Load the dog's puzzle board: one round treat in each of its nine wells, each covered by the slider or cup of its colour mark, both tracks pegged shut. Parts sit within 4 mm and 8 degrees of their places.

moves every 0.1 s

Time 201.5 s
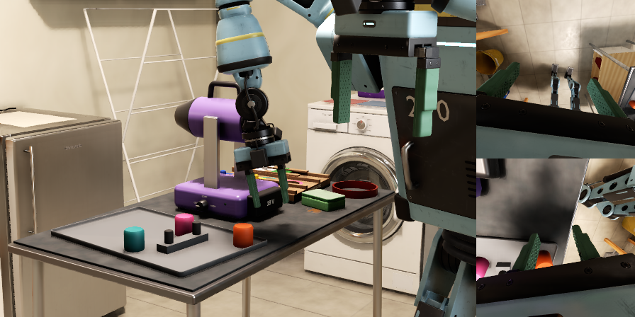C511 R516604636519598489596479480053e500475652 L541535462500600500438500578110e612511455

R477492471501498502500
R486497483500499502500
R490500490500500503500
R490500491500500503500
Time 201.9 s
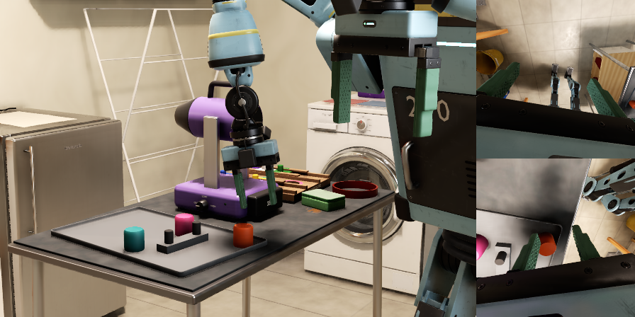C511 R510602629516598490596482480053e499472642 L541535462500600500438500578110e612511455

R489499490500499503500
R490500490499499503500
R493502489498500504500
R494503491497500505500
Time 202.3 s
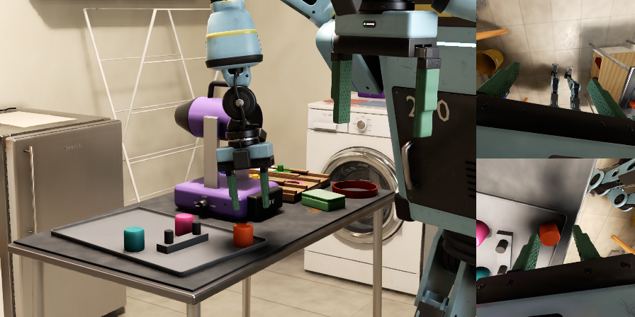C511 R507603624511599488597487481053e499472639 L541536462500600500438500578110e612511455

R494504494498500507500
R494505494498499507500
R494505493498499506500
R494507491498500506500
